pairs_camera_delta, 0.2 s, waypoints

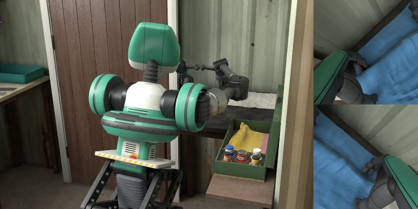R 360 -59 2139, 2 95 31, 31 -30 90, 62, tips 15 9 124, 24 85 126, 6 87 126, -10 40 66, -21 39 60. L 184 -77 2204, 2 95 31, -45 29 -84, 62, tips 15 -9 124, 23 -85 125, 6 -88 125, -10 -40 66, -21 -39 59. Base. Camera 1487, -3 -94 -34

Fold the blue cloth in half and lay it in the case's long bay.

R: position x=-2 y=+3 z=-3 rotation rx=-0.1 ry=+0.0 rz=+0.1 grip=-2 thumb thumb_x=+0 thumb_y=+0 thumb_z=+0 index index_x=+0 index_y=-1 index_z=+0 middle middle_x=+0 middle_y=-6 middle_z=+0 ring ring_x=+0 ring_y=+0 ring_z=+0 little little_x=+0 little_y=+0 little_z=+0 | L: position x=-2 y=+3 z=-3 rotation rx=+0.2 ry=+0.0 rz=+0.0 grip=-1 thumb thumb_x=+0 thumb_y=+1 thumb_z=+1 index index_x=+0 index_y=+0 index_z=+0 middle middle_x=+0 middle_y=+6 middle_z=+0 ring ring_x=+0 ring_y=+0 ring_z=+0 little little_x=+0 little_y=+0 little_z=+0 | base forward=+0 left=+0 turn_left=+0.0
